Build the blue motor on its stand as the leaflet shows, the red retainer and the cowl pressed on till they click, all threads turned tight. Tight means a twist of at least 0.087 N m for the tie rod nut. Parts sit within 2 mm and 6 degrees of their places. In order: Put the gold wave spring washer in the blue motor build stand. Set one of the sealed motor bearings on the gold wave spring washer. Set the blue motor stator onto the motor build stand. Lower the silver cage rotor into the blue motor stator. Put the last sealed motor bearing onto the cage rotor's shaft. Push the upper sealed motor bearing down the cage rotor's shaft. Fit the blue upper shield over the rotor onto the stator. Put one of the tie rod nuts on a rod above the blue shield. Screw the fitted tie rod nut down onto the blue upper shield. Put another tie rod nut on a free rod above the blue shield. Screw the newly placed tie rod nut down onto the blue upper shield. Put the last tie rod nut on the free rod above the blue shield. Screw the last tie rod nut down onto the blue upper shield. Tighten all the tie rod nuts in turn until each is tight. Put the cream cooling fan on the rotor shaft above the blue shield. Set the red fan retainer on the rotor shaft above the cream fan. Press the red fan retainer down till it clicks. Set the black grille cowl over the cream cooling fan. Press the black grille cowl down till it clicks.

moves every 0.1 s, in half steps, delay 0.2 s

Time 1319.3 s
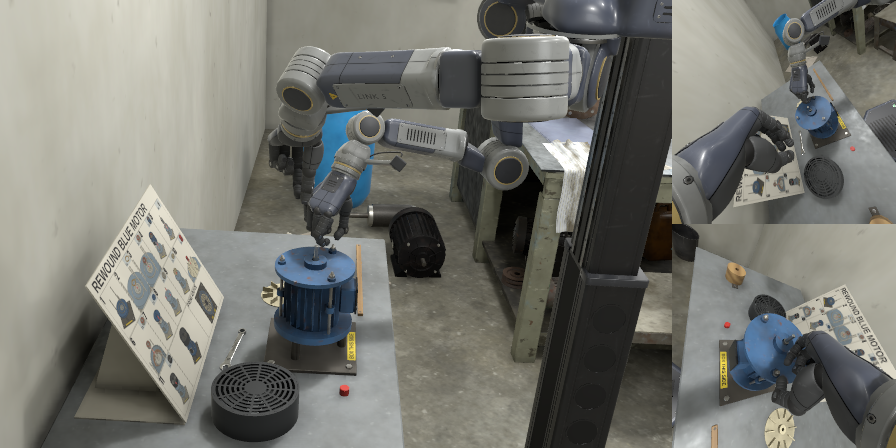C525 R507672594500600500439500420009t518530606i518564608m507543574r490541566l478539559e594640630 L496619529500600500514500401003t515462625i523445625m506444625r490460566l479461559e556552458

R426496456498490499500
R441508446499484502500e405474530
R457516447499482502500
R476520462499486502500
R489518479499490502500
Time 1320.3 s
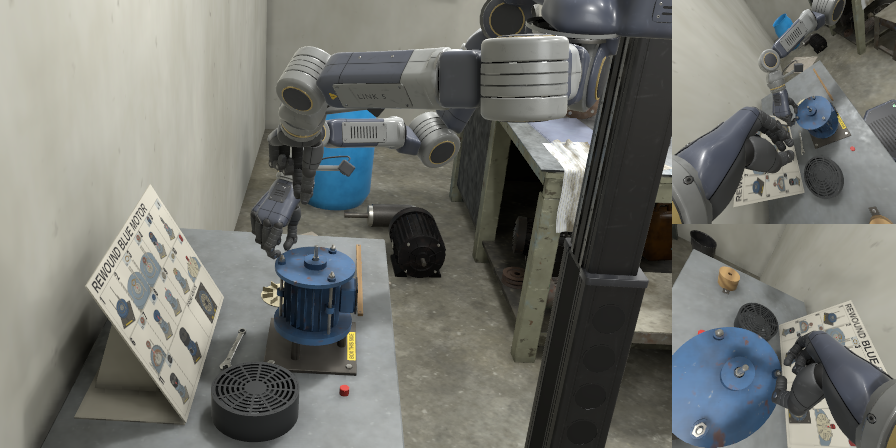C525 R484674580500600500453500412009t518530606i518564608m507543574r490541566l478539559e560633642 L496619530500600500514500401003t515462625i523445625m506444625r490460566l479461559e556552457

hold
R502500501497500501500
R502504501
R503508502496498502500
R503508502496498502500
R503508502496500502500
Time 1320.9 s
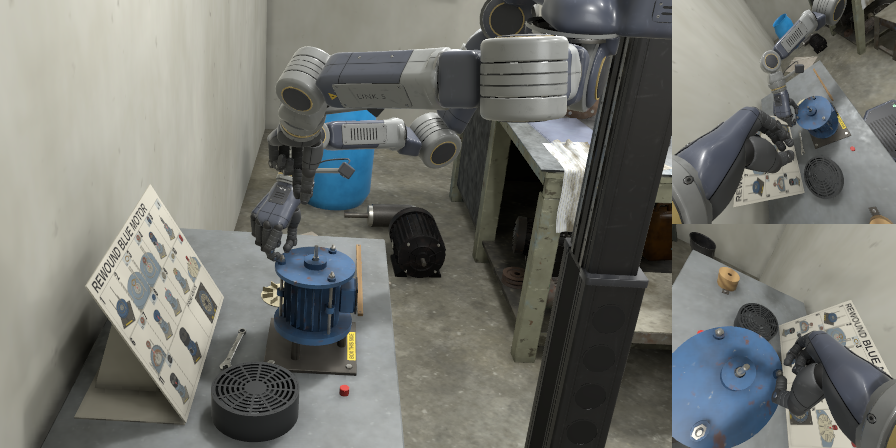C525 R484674579500600499453499412009t518530606i518564608m507543574r490541566l478539559e561634642 L495619530500600500514500401003t515462625i523445625m506444625r490460566l479461559e556552457

R502506501496500502500
hold
R503500502
hold
hold
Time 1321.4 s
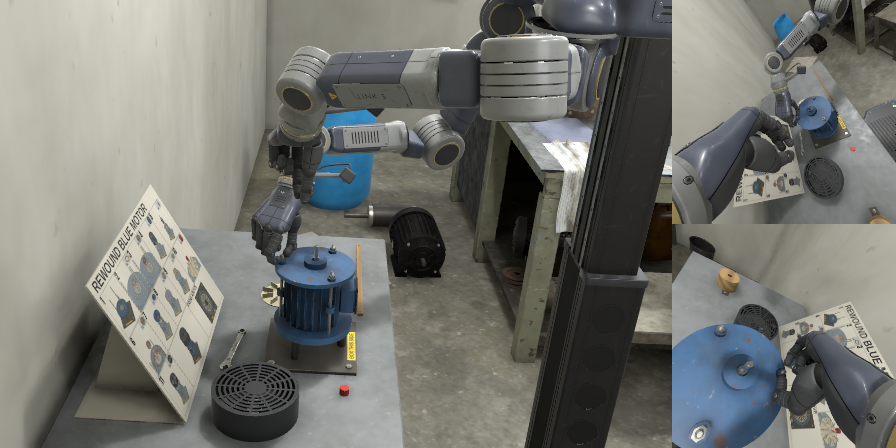C525 R484677579498600496454495411009t518530606i518564608m507543574r490541566l478539559e563635642 L495619530500600500514500401003t515462625i523445625m506444625r490460566l479461559e556552457

hold
Rt500505500i501495500
R502500501
Ri501495500
Ri501495500
Ri500495500
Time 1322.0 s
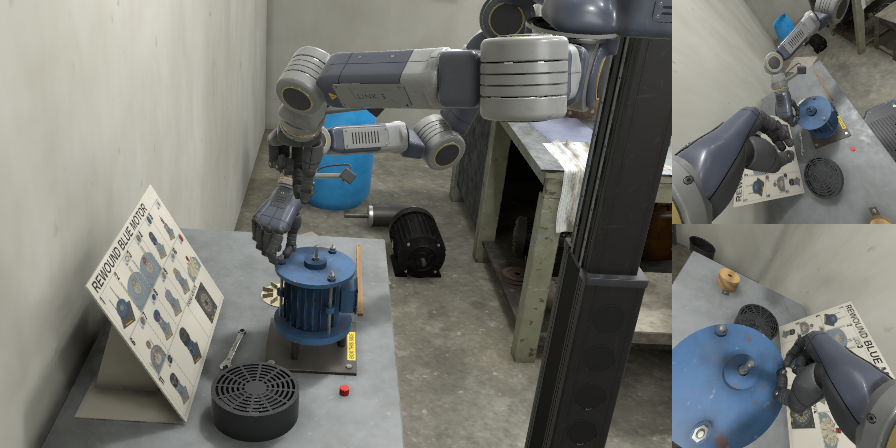C525 R484677579498600496454496411003t518534606i518560608m507543574r490541566l478539559e563635642 L495619530500600500514500401003t515462625i523445625m506444625r490460566l479461559e556552457

Rt500497500i500495500
Ri500495500
Rt500501499i501498499m500500499
Rt500504498i501497497m500500497r500500497l501501498
hold
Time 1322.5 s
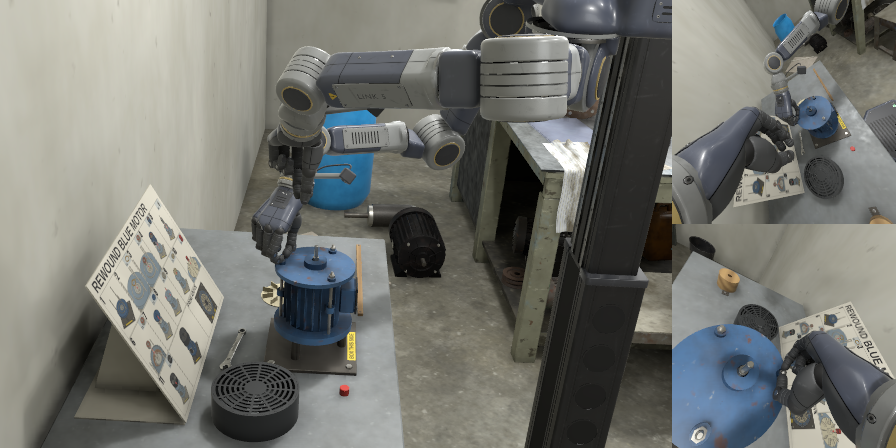C525 R484677579498600496454495411002t518532607i519555609m507543574r490541566l478539559e563635642 L495619529500600500514500401003t515462625i523445625m506444625r490460566l479461559e556552457

Rt500504499i500496498m500500497r500500497l501501497
Rm500500497r500500497
Rm500500497l500500498
Rm500500497r500500497l500500498
hold
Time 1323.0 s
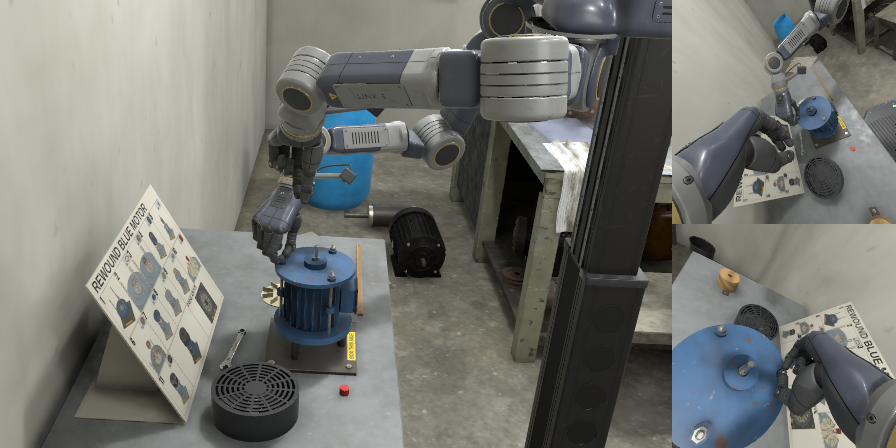C525 R484677579498600496454495411000t517535606i519555608m507543570r490541562l479540556e563635642 L496619530500600500514500401003t515462625i523445625m506444625r490460566l479461559e556552457

Rm500500497r500501497l500501498
hold
hold
Rm500501498r500501499l500501499
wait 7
Rt501507496i502492495m500500501
R502502504t501512494i502488492
Rt502514493i503486491m500500499
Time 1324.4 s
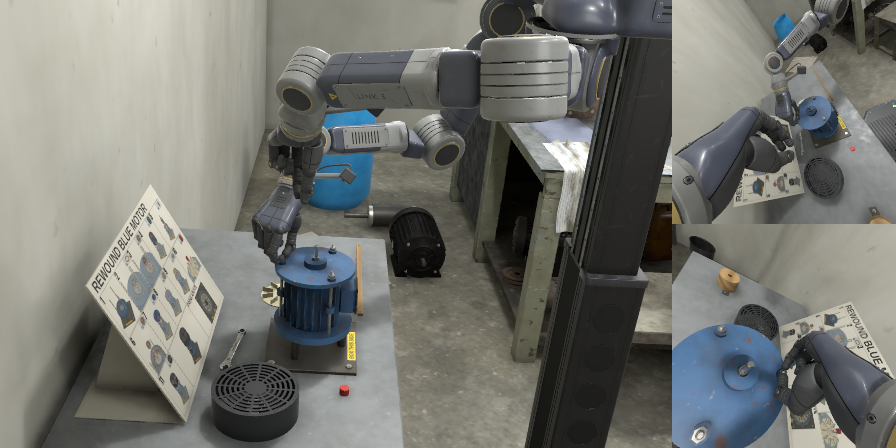C525 R484677579498600496454496411000t517535606i519555608m507544564r490542558l478541552e563635642 L496619529500600500514500401003t515462625i523445625m506444625r490460566l479461559e556552457

R503504502t501514493r499501499l500500499
hold
Rm500501499
Rr500500499
hold
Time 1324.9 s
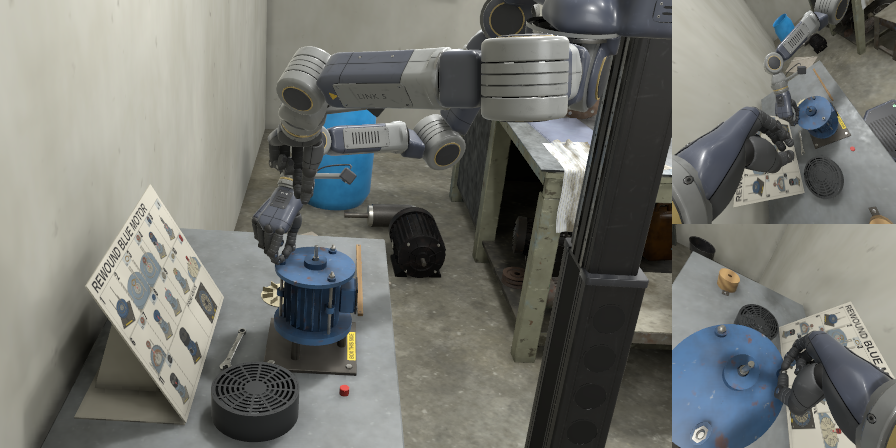C525 R485677579498600496454495411000t517535606i519555608m507544564r490543557l478541552e563635642 L496619530500600500514500401003t515462625i523445625m506444625r490460566l479461559e556552457

hold
Rt503517490i504483488
Rt504521486i505479484
Rt504522486m500499501
Ri505478483
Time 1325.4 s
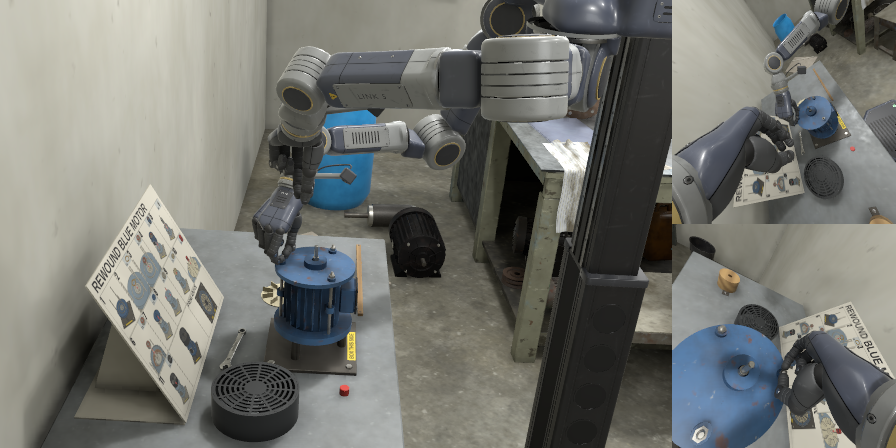C525 R485677579498600496454495411000t517535606i519556609m507545563r490543556l478541551e563635642 L496619530500600500514500401003t515462625i523445625m506444625r490460566l479461559e556552458

Rt504523485r500500501
Ri505477482
hold
Rt504524484i505476481
R501504503500502500500
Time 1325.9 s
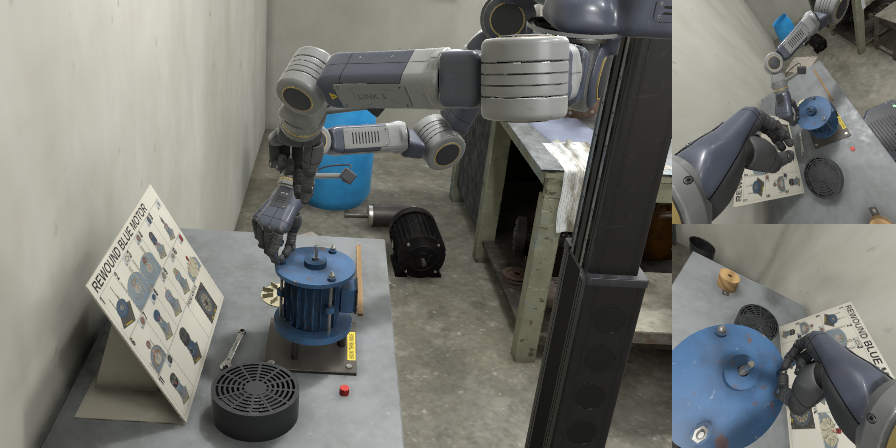C525 R485677579498600496454495411000t517535606i519555609m507544564r490543557l478541551e563635642 L496619530500600500514500401003t515462625i523445625m506444625r490460566l479461559e556552458

R501504503500512500500t505525483i506476480m500501499r500500499
R501504503500526500500t505526482i506475479
R501504503500532500500
R501504503500532500500
R501504503500532500500
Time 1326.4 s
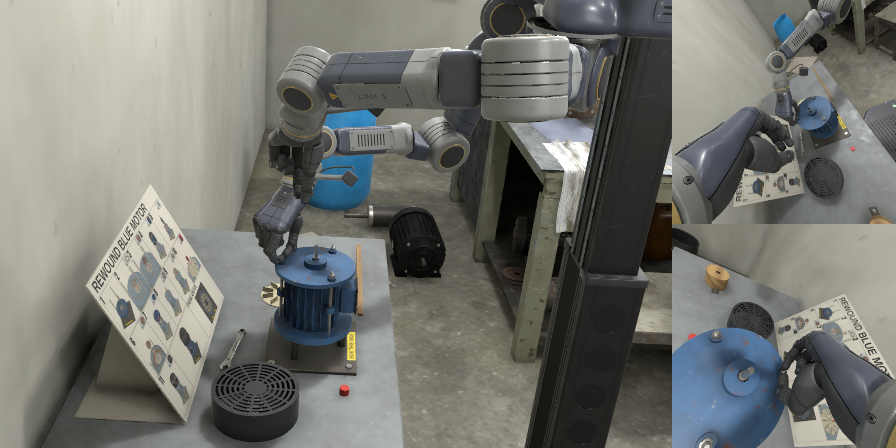C525 R485677579498600496443495418000t517535606i519555609m507545563r490543556l478541551e565635641 L496619530500600500514500401003t515462625i523445625m506444625r490460566l479461559e556552458

R501504503500530500500
R501504503499520502500
hold
hold
R501504503500512500500
